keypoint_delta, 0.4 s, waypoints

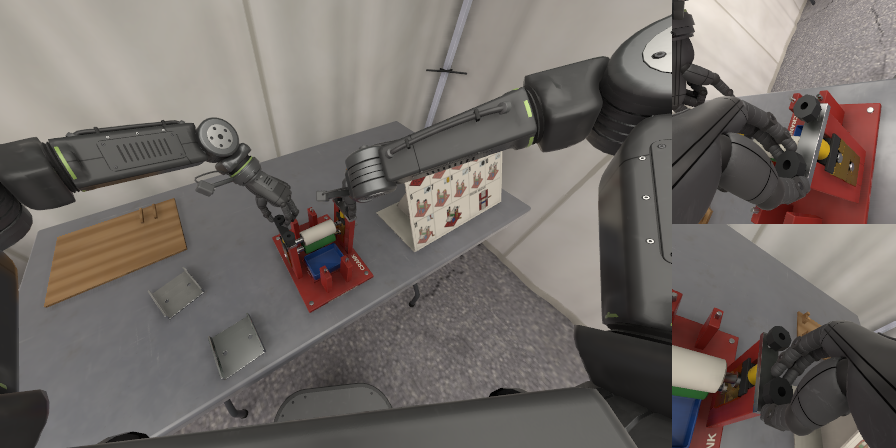R 34 401 382, 1 100 -1, -9 1 100, 25, tips 11 20 104, 20 57 105, 5 58 105, -8 33 49, -18 33 44. L -131 403 350, -1 100 0, -97 -1 22, 24, tips 14 -21 104, 20 -57 105, 5 -58 105, -8 -33 49, -18 -33 44. Base. Camera 1333, 0 77 64, 100 0 0

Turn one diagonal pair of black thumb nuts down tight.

R501500499539500518463499484t501498500i500503500m500503500r500500503l500500503 L500499500507500460499499541t500502500i500497500m500497500r500500502l501500502 B500500500
